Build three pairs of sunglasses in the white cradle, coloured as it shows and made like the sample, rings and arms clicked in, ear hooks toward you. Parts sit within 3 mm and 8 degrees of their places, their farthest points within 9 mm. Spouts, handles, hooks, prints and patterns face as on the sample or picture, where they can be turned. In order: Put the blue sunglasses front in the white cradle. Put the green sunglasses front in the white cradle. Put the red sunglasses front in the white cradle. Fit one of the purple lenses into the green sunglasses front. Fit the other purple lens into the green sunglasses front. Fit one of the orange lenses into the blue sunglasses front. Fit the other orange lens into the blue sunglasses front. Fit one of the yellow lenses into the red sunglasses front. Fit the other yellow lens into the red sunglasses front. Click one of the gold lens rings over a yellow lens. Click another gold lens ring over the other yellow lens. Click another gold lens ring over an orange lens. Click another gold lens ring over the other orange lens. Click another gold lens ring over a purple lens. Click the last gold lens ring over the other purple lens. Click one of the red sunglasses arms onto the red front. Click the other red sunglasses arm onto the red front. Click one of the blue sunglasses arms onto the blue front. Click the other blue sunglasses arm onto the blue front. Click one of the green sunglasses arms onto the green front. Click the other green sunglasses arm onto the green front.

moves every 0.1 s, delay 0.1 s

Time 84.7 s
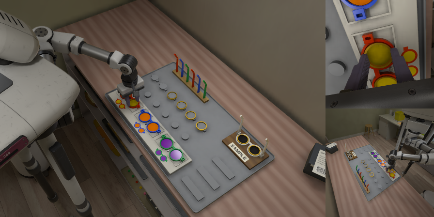C550 R463773493500600501418501443036e377699513

hold
R500508500
R500498500
R500492500
R501487500
R505483501
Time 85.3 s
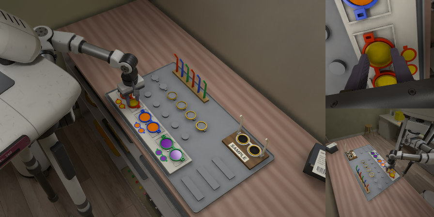C550 R463771493500600500418500443036e376698512

R511483504
R522489507
R533495510500500500524
R543500513
R548501515
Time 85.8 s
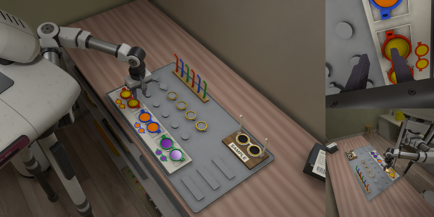C550 R473765496500600500418500443036e384696514

R550501515
R551500515
R549501514
R546503513
R537508511
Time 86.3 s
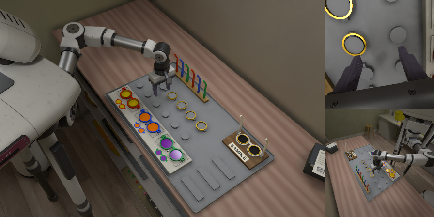C550 R499765503500600500418499443060e408698517

R526514508
R514515505
R506511502
R501506501
hold
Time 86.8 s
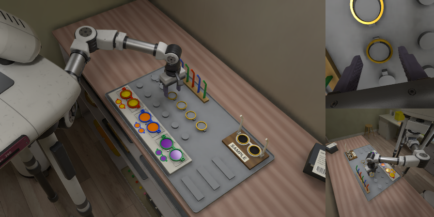C550 R508771506500600500418500443060e420702517

hold
hold
R500506500
R500511501
R500513501
R500509500
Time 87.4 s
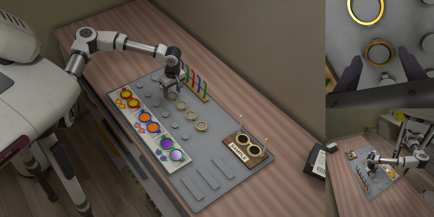C550 R508774507500600500418500443060e420703517

R500505499
hold
hold
R500500500500500500484
hold
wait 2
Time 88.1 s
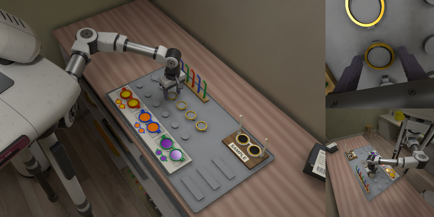C550 R508776507500600500418500443060e420704517

hold
hold
R500497501
R500490501
R497482497
R492475491
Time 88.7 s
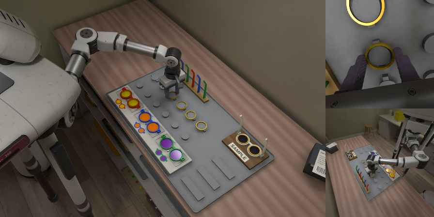C550 R508774507500600500418500443047e420703517

R484476482
R474486471
R466495462
R462499458e474496501
R461499456
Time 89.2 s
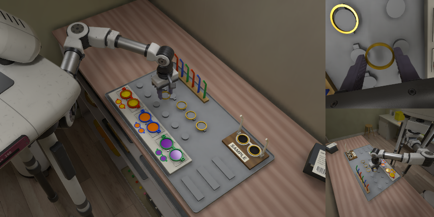C550 R498766496500600500418501443047e411697517

R461500456
R465502460
R472504468
R481507479
R490510489
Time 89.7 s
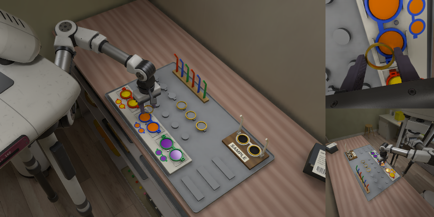C550 R480766475500600501418501443047e401695516

R497510496
hold
hold
R500500500
hold
R500501500
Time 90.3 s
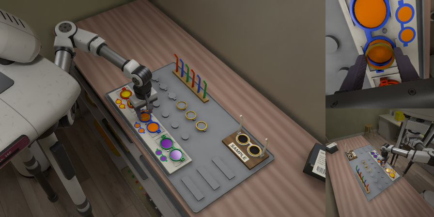C550 R478770472500600500418500443047e401696517

R500504500
R500506500
R500506500
R500505500
R500504500
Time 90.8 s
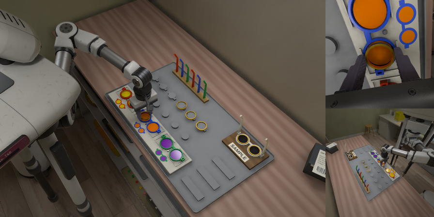C550 R478772472500600500418500443047e401697517

R500503500500500500505
hold
hold
hold
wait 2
R500497500
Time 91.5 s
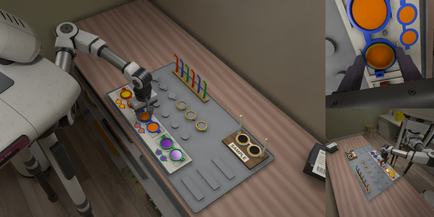C550 R478773472500600500418500443052e401698517

R500494500500500500484
hold
hold
R500500500
hold
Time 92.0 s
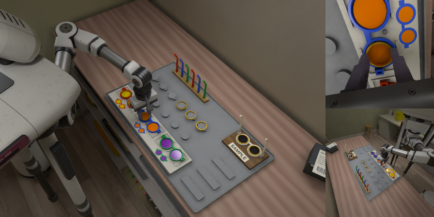C550 R478771472500600500418500443036e401697517

R500503500
R500506500
R500510500
R500511500
R500514500
R500516500
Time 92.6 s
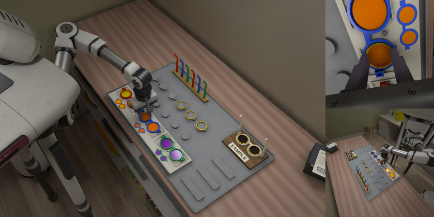C550 R478773472500600500418500443036e402697517

R500517500
hold
hold
R500507500
R500498500
R500490500
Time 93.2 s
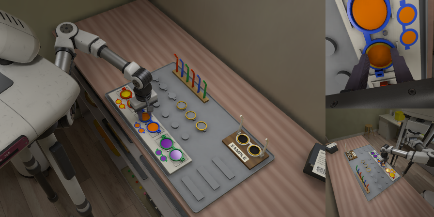C550 R478773472500600500418500443036e402697517

R501484501500500500500
R507482503
R516485507500500500525
R529491513
R541496519
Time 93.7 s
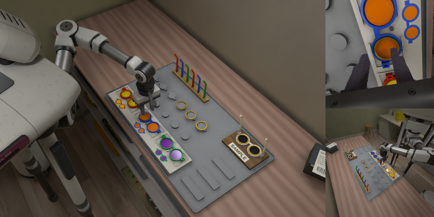C550 R482765474500600500418500443036e403694516

R549500523
R553501524
R553501524
R552502524
R543507520
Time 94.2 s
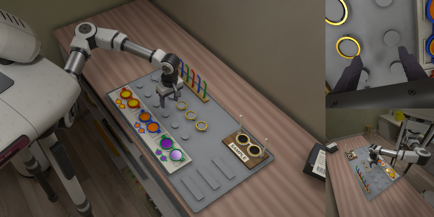C550 R507765486499600500418499443061e421696515

R532514515
R519516509
R509513504
R502508501
R500503500
